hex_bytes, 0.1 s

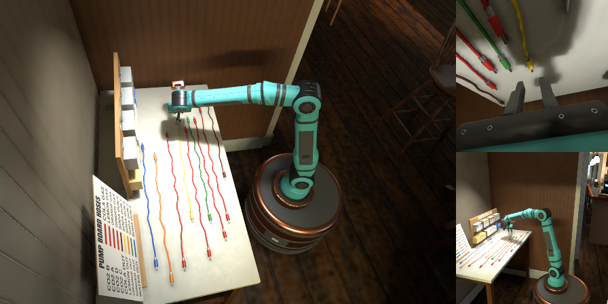R -119 1152 1071, -11 86 49, -98 0 -21, 28. Camera 1229, 10 81 58, 99 -12 0

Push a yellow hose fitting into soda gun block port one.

800800800800800800BEB
